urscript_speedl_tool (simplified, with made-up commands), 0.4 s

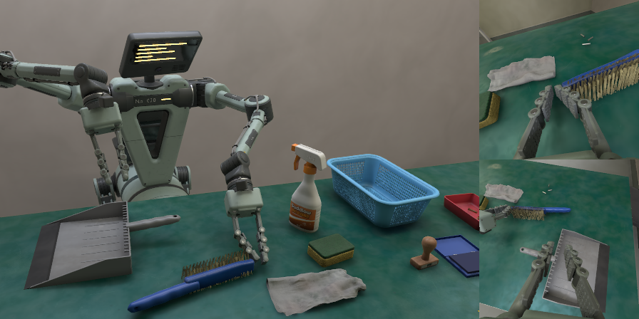R -264 407 820, 32 78 -53, -92 13 -37, 24. L 57 565 747, 21 56 -80, -97 0 -26, 26. Camera 595, 2 40 92, 100 -4 0

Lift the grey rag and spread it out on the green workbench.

right: speedl(in_tool([0.000, 0.000, 0.000, 0.00, 0.00, 0.00]), a=5)
right: rq_move(203)
left: speedl(in_tool([0.001, 0.023, 0.003, 0.00, -0.01, 0.01]), a=5)
left: rq_move(198)
